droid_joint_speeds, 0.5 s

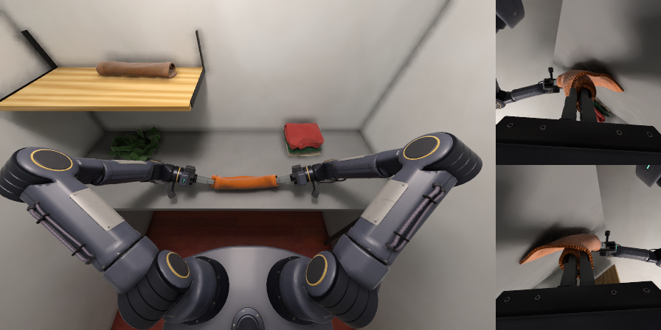R joints 29 44 10 105 45 61 79, 433 -122 863, 0 93 -36, -74 25 62, 4. L joints 41 45 20 102 34 62 83, 429 157 864, 0 -93 -36, 76 23 -61, 5. Torso joints 462. Base. Head 0 52. Camera 48 0 1468, 61 0 -79, 0 -100 0

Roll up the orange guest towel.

[-0.19, -0.01, -0.26, 0.00, 0.15, 0.11, 1.34, 1.00, -0.20, -0.03, -0.26, -0.01, 0.17, 0.10, 1.20, 1.00, -0.001, 0.000, 0.000, 0.000, 0.00, 0.00]
